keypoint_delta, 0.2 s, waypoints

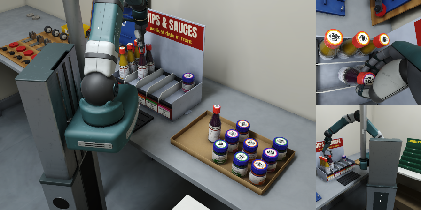R -95 725 1457, 8 91 -41, -4 41 91, 23, tips 15 30 124, 24 67 125, 7 69 125. Base. Camera 963, -2 58 81, 100 3 0

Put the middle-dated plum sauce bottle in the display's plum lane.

R501502501497506511498494484t501512497i499493499m500493498 B500500500
